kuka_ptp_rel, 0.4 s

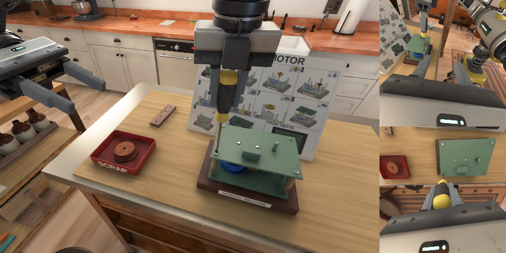R joints 111 5 -84 82 -73 99 -112, 403 52 287, 4 1 -100, 22 -98 0, 29. L joints 105 98 -92 114 159 -80 107, 303 266 314, -1 -94 -35, -100 1 0, 59. Torso joints 489. Base. Head 18 41. Camera 120 26 461, 72 24 -66, 31 -95 0

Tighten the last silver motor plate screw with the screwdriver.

R: PTP_REL {A1 3.46, A2 -0.88, A3 -5.14, A4 -1.25, A5 4.05, A6 -2.19, A7 41.20}
R: GRIP(18.9)
L: PTP_REL {A1 -0.04, A2 -0.07, A3 -0.05, A4 -0.05, A5 -0.02, A6 0.04, A7 -0.05}
